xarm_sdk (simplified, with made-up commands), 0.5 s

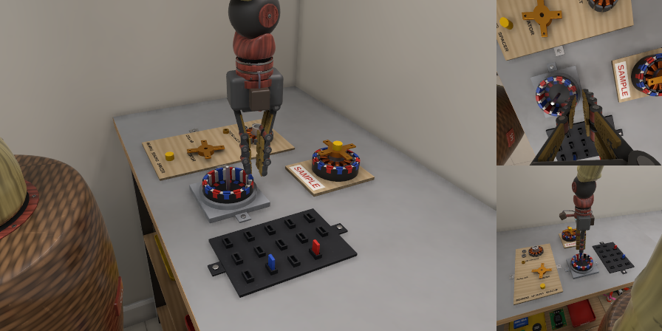R 452 194 70, 0 0 -100, 100 6 0, 14. Camera 335 -479 471, 13 85 -51, 99 -16 -1
arm.set_servo_cartesian([452.2, 193.7, 70.4, 179.9, -0.1, 93.2])
arm.set_gripper_position(90)

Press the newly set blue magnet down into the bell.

arm.set_servo_cartesian([452.0, 193.0, 52.7, 179.9, -0.1, 93.1])
